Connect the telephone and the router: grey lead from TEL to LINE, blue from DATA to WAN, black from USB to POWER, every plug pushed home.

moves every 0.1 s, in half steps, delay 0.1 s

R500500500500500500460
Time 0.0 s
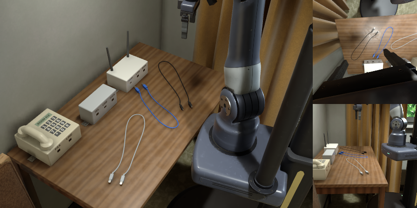C544 R533689551500600501468501405110e562604475

R493504487500496500460
R481512468499492501460
R465524443496484501460
R450536418493476501460
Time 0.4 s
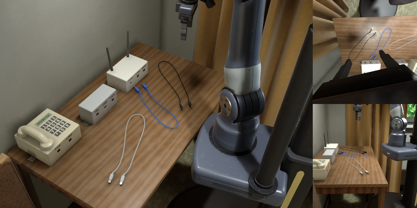C544 R529692545500600499475499403077e562604472

R440542402491470503460
R440542399490464501460
R439544398489460500460
R440544399489460500463
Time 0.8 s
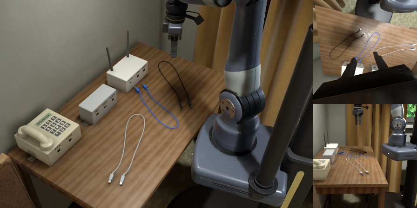C544 R517700525501600493497493400049e561603468

R440544399487458501500
R440542399486456500500
R440542402487454498500
R440544399489452497500
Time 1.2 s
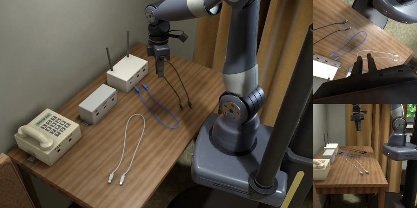C544 R502711500506599485533483407016e554604467

R442542401487452495500
R442542404487454495500
R442542404489454494500
R442542404489454491500
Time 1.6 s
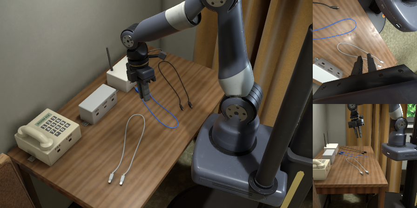C544 R490721478518597481562474426016e539608467

R442542404489454491500
R442542404490456493500
R442544404493456493500
R443548408493458493500
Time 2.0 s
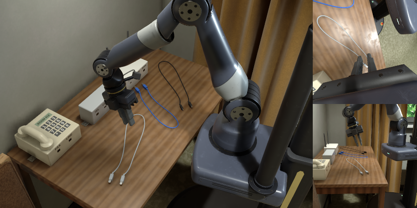C544 R477730457531594483581465453016e520616460

R444558412495462491500
R447568418495466491500
R456572434496470493500
R469566453497478494500
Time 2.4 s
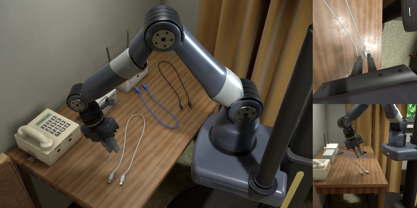C544 R467743440540591489587458475016e506627452

R480552470499486499500
R489534483497492500500
R493520490499496501500
R496510496500498500500
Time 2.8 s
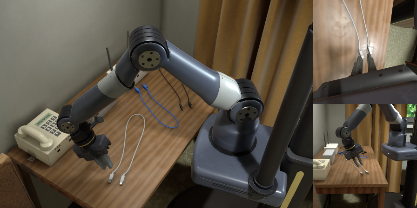C544 R463753434543590492588456484016e497639447

R501504499
hold
R501498501
hold
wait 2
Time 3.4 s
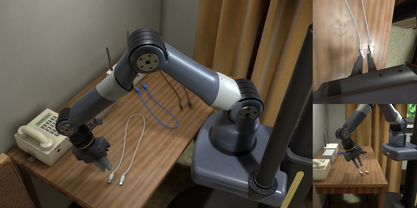C544 R462754433543590493588456485016e496640446

hold
R503496503
hold
R504498502
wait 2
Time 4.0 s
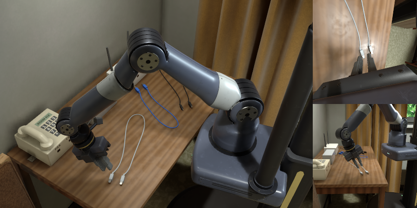C544 R463754434543590493588456485016e496640446

R503518500
R503536500
R503542500
R504540502
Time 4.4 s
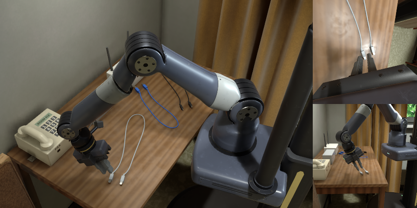C544 R463759433544590493588456485016e494642446

R504530502
R503516500
R503508500
R503506500
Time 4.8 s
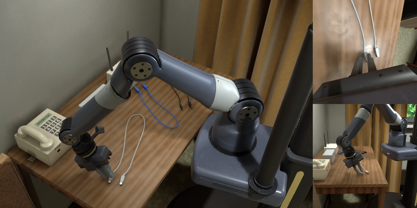C544 R463765433543590493588456485016e492647445

R507504502
R513502499
R517504498
R516506499500500503500
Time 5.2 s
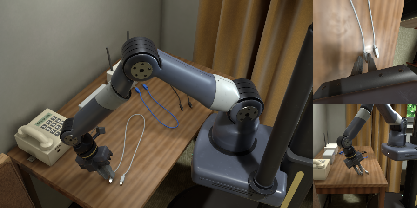C544 R464765433544590493588456485017e492646445

R513508499501500513500
R507508502504500521500
R503506503502500517500
R504502502501500507500
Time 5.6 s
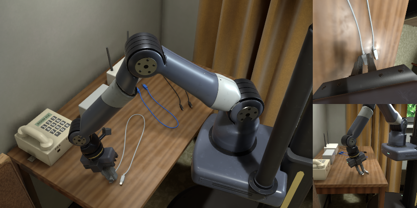C544 R466766433534594494592465484016e495642444

hold
hold
R506500503503500511497
R508500500505500526500
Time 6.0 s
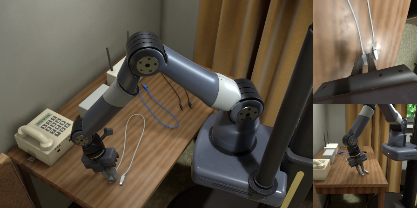C544 R466767433530595495594470484016e496640444

R510500502506500530500
R508500500506500530500
R507502502506500530500
R507502502505500528500
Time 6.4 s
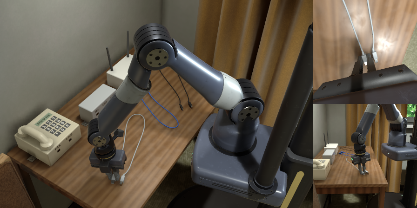C544 R468767433508600499598492483014e502633442

R506502500502500517500
hold
hold
R500478506500510500493
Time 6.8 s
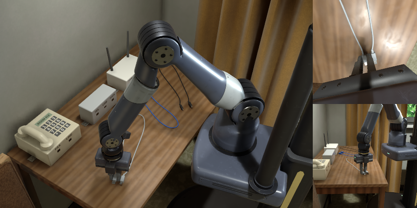C544 R468767433500600500599500483014e504631441

R498456516500522500493
R496438537500544500493
R494434555500564500500
R493452571500572500500
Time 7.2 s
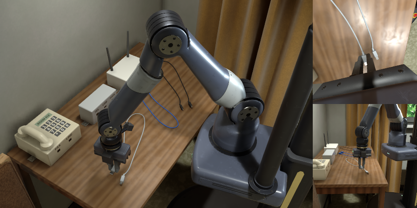C544 R467755440500600500588500453013e511624447

R492474579500574500500
R492490582500574500500
R494496578500572500500
R492500576500572500500
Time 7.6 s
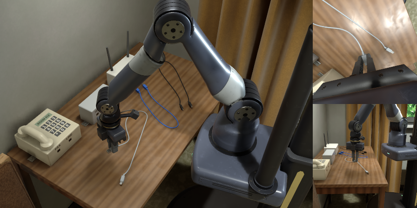C544 R465752455500600500555500416013e512622454

R494500578501574499500
R494500578501574499500
R491500580500574500500
R485504586501574501500
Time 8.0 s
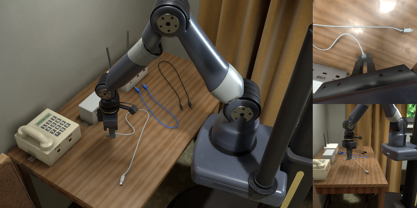C544 R463752474500600499495499400013e511624466

R481506587501570501500
R474512574500560500500
R469516557500546500500
R472516537501526499500
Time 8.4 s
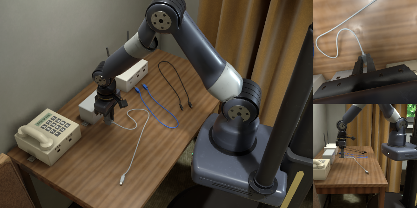C544 R458754490500600499454499411013e509627474

R478512521501510501500
R487508510501502501500
R494502506
R499500501
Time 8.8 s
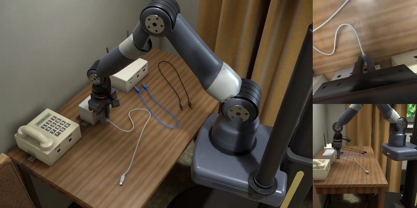C544 R453757494500600500447500415013e505632477

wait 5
R501498499
hold
hold
hold
R497500514503500506500
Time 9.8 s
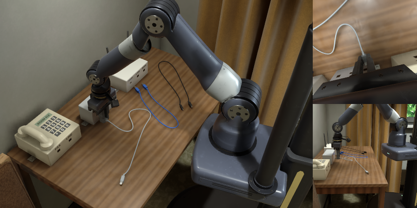C544 R453757494500600500447500415013e505632477

R492502527505500509500
R492500524504500507500
R494500514
R494504508
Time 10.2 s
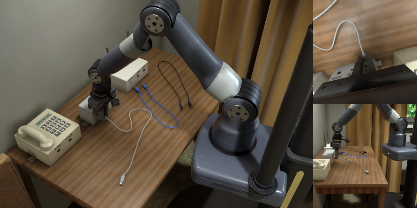C544 R451758498495600503447500415013e505633479

R494506506
R496504504
R496500504
R491498505
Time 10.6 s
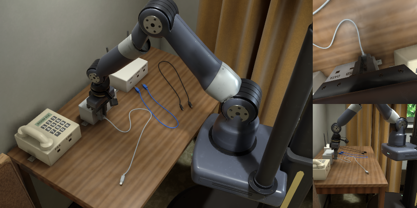C544 R450758499495600503447500415013e504634479

R490498507
R491498505
hold
hold
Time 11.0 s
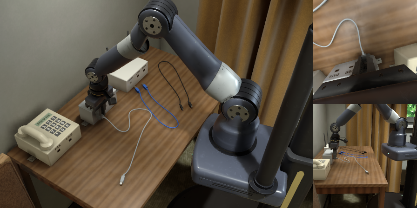C544 R449758500496600502447500415013e504635480

R488500508
R480500514
R476500515
R478500512
R477500514
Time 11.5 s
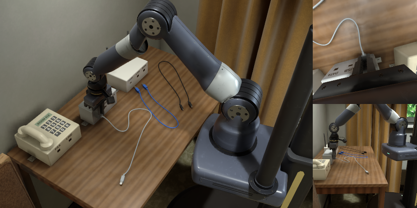C544 R448758501497600502447500415013e503636480

hold
hold
R487500507
R497500503
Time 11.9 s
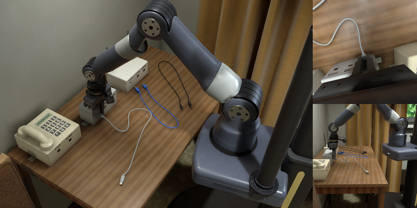C544 R448758501498600502447500415013e503637480

R501500499
R503500497
hold
hold
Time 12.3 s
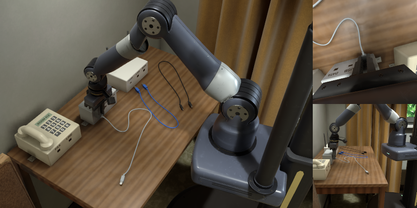C544 R448759501495600503447500415013e503635480

R503500500500500500510
R503500500500500500503
R507486496
R514464492
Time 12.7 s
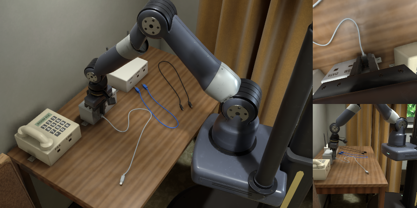C544 R448759500496600503447500415016e504635480

R522452468496482501500
R532454429489452503500
R535466403484432504500
R534482399482426504500
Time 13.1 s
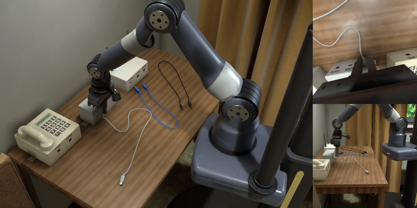C544 R453749490494600497469495405016e511626474

R529494403480424499500
R529498409480424497500
R529500412482422495500
R529498414483422494500
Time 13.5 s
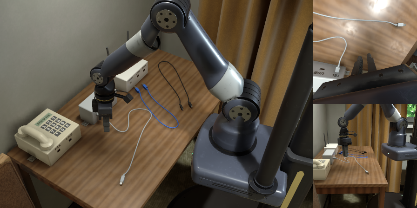C544 R459748471500599483518483403016e512624469

R530500416485424490500
R532504417488424487500
R532512417489424486500
R533524416489424486500
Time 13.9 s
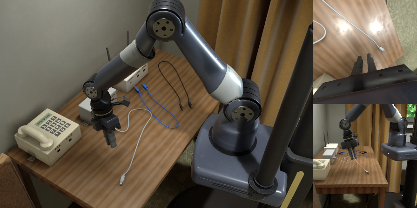C544 R465748452520596478566471431016e508626461

R529536429492432486500
R524542444496446487500
R517540459497462491500
R511532473497476494500
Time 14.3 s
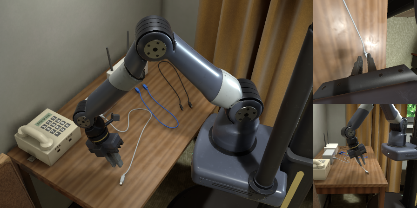C544 R471756436539591488587459474016e500634449

R507520485499486499500
R504510493500496500500
R503504497
hold
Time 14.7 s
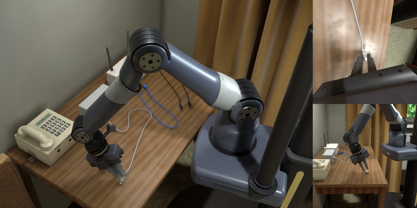C544 R473761432543590493589456485016e497639444

hold
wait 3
R503498503
hold
hold
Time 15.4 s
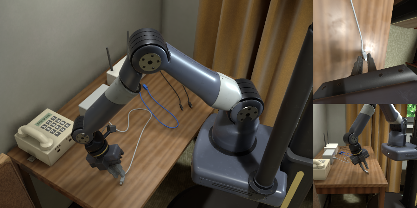C544 R473761432543590492589456484016e497639444

hold
R501512501
R501524501
R500522500
R501512501
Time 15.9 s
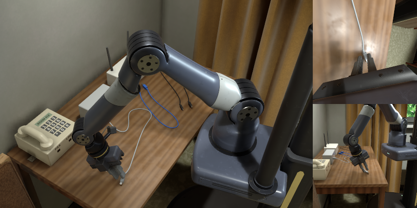C544 R473765432543590492589456484016e495642444

R506504500
R513502499
R517502498
R517506498
